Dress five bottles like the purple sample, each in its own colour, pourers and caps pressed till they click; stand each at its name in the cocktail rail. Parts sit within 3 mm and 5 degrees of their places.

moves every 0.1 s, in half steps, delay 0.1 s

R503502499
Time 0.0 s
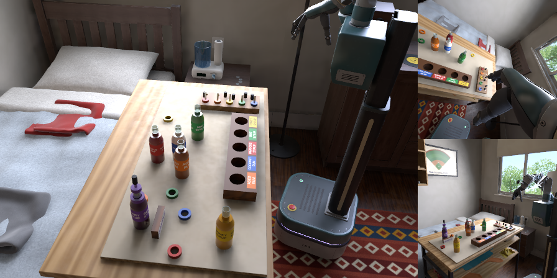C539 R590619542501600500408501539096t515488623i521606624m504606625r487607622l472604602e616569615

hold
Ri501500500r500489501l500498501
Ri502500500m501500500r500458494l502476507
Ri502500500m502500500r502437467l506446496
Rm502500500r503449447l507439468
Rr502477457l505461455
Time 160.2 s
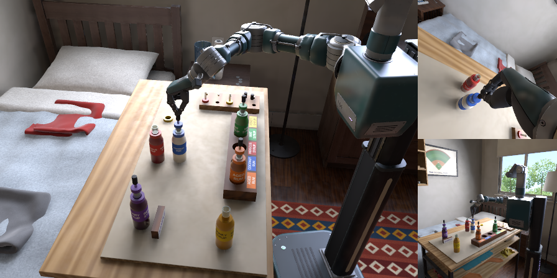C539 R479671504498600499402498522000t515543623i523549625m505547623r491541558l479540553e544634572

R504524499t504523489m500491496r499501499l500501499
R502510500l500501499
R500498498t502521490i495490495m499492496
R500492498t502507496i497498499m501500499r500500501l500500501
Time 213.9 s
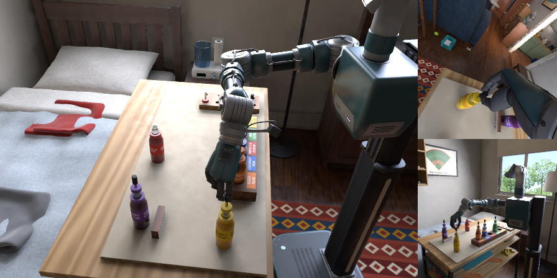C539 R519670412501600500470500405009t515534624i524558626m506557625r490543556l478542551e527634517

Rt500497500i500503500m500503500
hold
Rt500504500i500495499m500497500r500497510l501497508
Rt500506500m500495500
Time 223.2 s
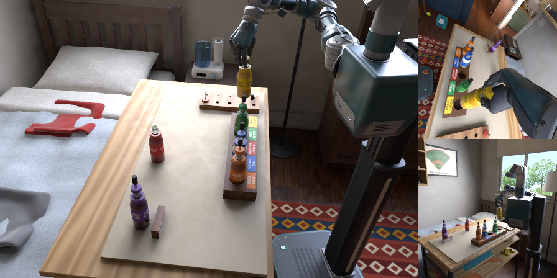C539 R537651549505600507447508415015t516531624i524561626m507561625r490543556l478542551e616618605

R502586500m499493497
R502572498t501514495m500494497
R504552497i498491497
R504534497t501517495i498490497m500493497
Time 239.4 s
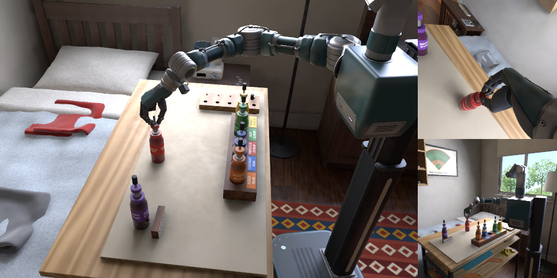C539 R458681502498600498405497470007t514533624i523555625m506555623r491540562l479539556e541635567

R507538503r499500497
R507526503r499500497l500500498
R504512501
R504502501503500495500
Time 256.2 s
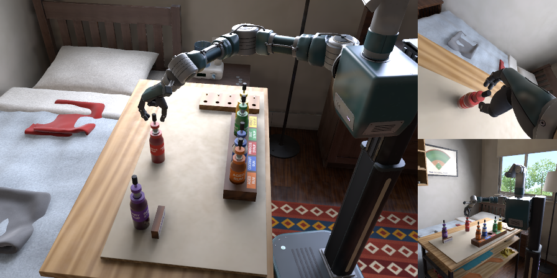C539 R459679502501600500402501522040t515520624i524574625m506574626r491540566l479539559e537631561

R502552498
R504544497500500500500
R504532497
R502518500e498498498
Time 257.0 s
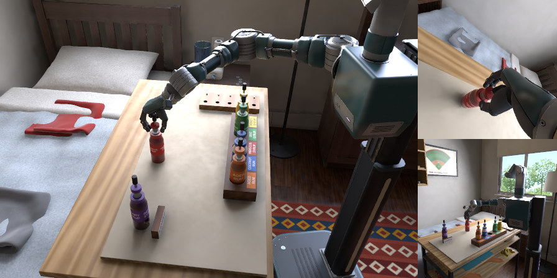C539 R459689502501600500402501522025t515527624i524567626m506566626r491540566l479539559e537635560

R502504498t501510498i499495499m500495498r500500499l500501499
Rt500502500i500496500m500499500r499500500l500501500
Rt500503500i500495500m499500500
Rt500499500i500501500m499500500r500500501l500500501
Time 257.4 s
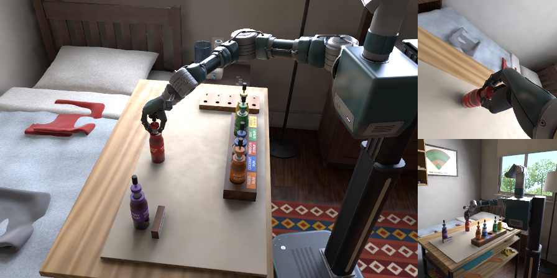C539 R459690502501600500402501522019t515530624i524563626m506565625r490540565l479540559e537635560

Rt501510497i499498499m500495498r500500499l500500499
Rt502518494i499492497m500491496r500500497l500500497
Rt502520493i499491497m500491496l501500497
Rt501519493i499489496m500490496r500500497
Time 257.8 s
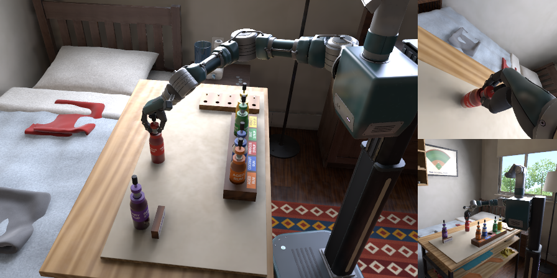C539 R459690502501600500402501522015t516533623i524562625m506563624r490540563l478540557e537635560

R504496499r500500497l501501498
R506490499t501519493i498490497l501501498
R508484499t502520493m499490496r500500497l500500498
R516476498t502521492i498489497m499489496r500501497l500500498
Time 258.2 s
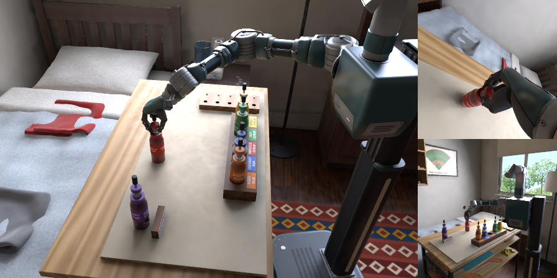C539 R459689502501600500402501522015t515533623i523562625m506563624r490540560l479540555e537635561

R528472498l500500498
R536470501500496500500r500501498l500501498
R543472502500492500500
R545478501500484500500
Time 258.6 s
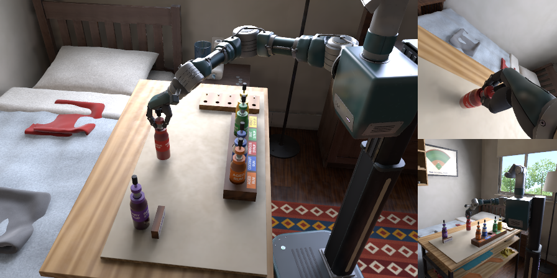C539 R466683502501600500402501519014t516533623i524562625m506563625r490541558l478541552e540633565

R543486502502476498500i498489496m500489495r500501499l500501499
R538490500502470498500
R536490501502464498500
R538490500502462498500r499501499e528486538
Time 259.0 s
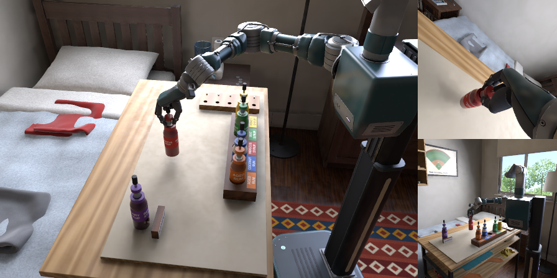C539 R474681503502600501400502499014t516533623i524562625m506563625r490542557l478542551e544632572

R543488502500460498500e527486534
R549488501500460498500e529490534
R555488502502460498500e532488536
R559488501502462498500
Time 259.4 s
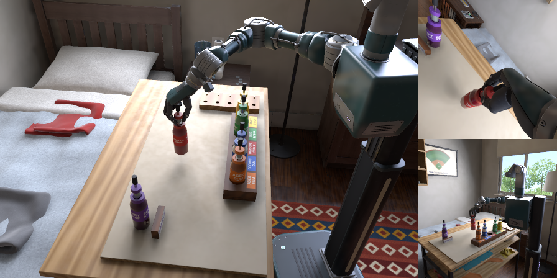C539 R483679504503600503404503471014t516533623i524562625m506563625r489542556l478542551e551630580

R561486501502462498500
R563488503502460498500
R565488502502460498500
R565486502500460498500
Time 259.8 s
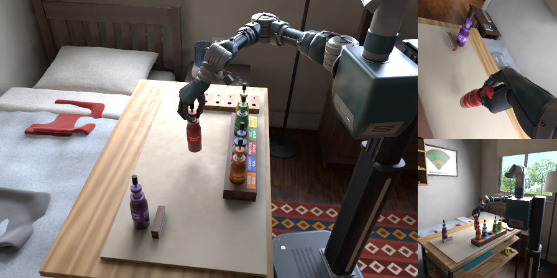C539 R496676505503600504416505446014t516533623i524562625m506563625r489542556l478542551e558629587

R565486502500460498500
R565488502502462498500
R565488500502462498500
R561488501502460498500
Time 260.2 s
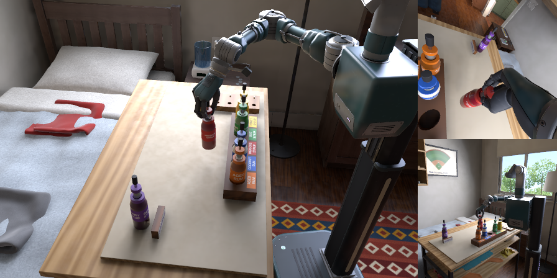C539 R509674505503600506435506425014t516533623i524562625m506563625r489542556l478542551e565628592

R555490502502460498500
R551492500501460496500
R544492499501462496500e516492512
R540492500502462498500e509490505
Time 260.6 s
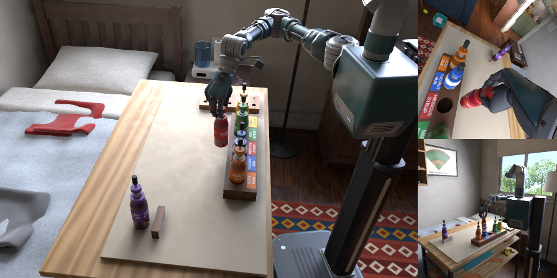C539 R519672506503600507459507409014t516533623i524562625m506563625r489542556l478542551e569627594

R536494501502464498500e509490507
R538494500502466498500
R540494500500472498500
R545498501500480500500
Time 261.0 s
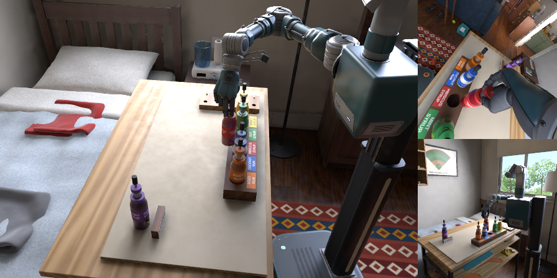C539 R526671507502600508481508402014t516533623i524562625m506563625r489542556l478542551e571626595

R545500501502488500500
R540502500
R530504499
R520506499
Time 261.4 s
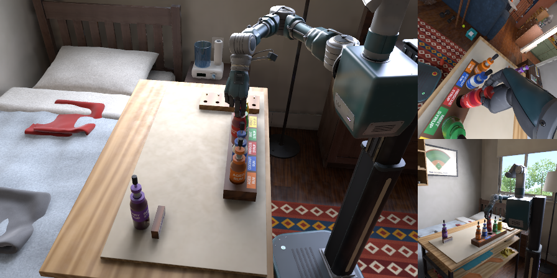C539 R534671507502600509487509401014t516533623i524562625m506563625r489542556l478542551e574626597

R512504498
R506502497
hold
hold
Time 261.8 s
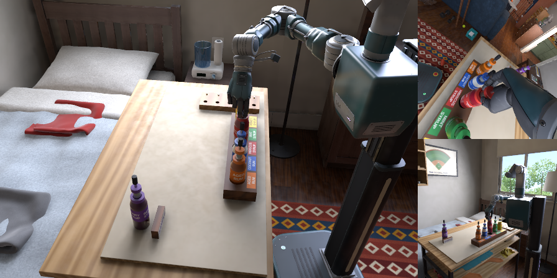C539 R535672507502600508487509401014t516533623i524562625m506563625r489542556l478542551e575626598

hold
R502506500
R502514500
R500520500
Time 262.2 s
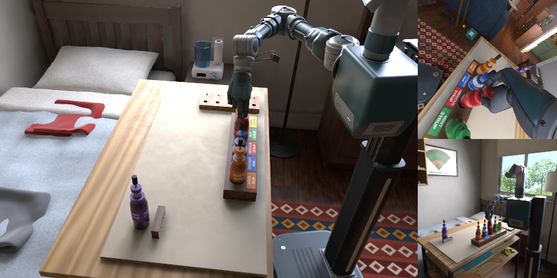C539 R535673507502600508487509401014t516533623i524562625m506563625r489542556l478542551e575626598

R502522500
R502524500
R502526500
R502522498
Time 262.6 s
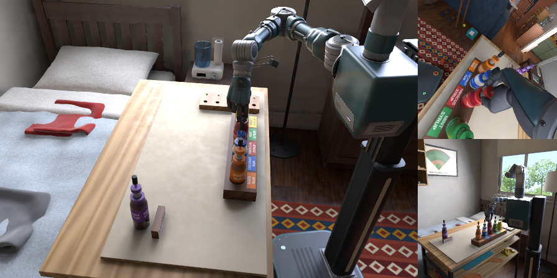C539 R535678508502600508487509401014t516533623i524562625m506563625r489542556l478542551e576628598

R502518498
hold
R504504497
hold
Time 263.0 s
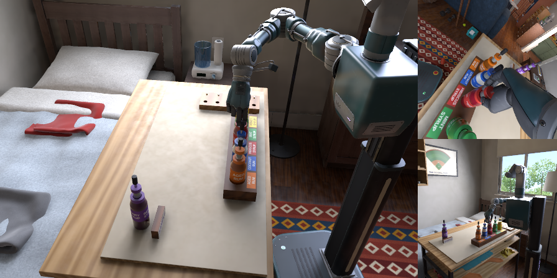C539 R535681508502600508487509401014t516533623i524562625m506563625r489542556l478542551e576628598

hold
R503504504494500501500t501521492
R503508508490500502500
R504514512488500502500
R503518510490500502500
